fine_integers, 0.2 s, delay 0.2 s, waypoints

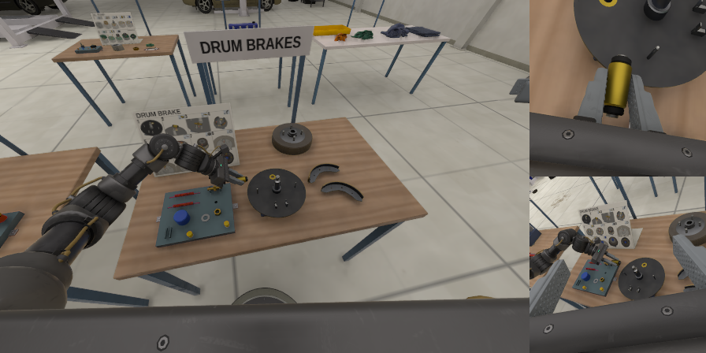R 345 -341 539, 70 65 -29, 61 -76 -23, 110. L 559 88 90, 12 -68 -72, -98 -17 0, 23. Base. Head -1 51. Camera 127 -2 643, 63 -1 -78, -2 -100 0
34464,-34096,53940,-20814,-5370,-13980,11000,55915,8807,9016,19442,-16297,7837,2292,0,0,0,-198,8915

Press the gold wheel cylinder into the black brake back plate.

34375,-34195,53917,-20805,-5377,-13982,11000,59974,-411,9916,19474,-16289,7869,126,14,0,5,-205,8916
